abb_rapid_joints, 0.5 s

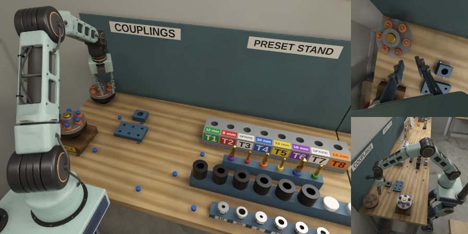R joints -22 43 -9 81 11 49 -20, 621 180 124, 13 7 -99, 49 -87 0, 38. Torso joints 405. Base. Camera -225 -414 797, 72 21 -66, 28 -96 -1
MoveAbsJ [-22.0,42.5,-9.2,80.9,10.9,49.4,-20.4], vmax, fine, tool0;
g_MoveTo 38.4;
Set_torso [405.1];
Set_base [0.0,0.0,0.0];

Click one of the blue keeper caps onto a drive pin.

MoveAbsJ [-15.7,38.0,-6.5,101.8,14.0,30.2,-27.6], vmax, fine, tool0;
g_MoveTo 31.9;
Set_base [-0.2,-0.2,0.0];
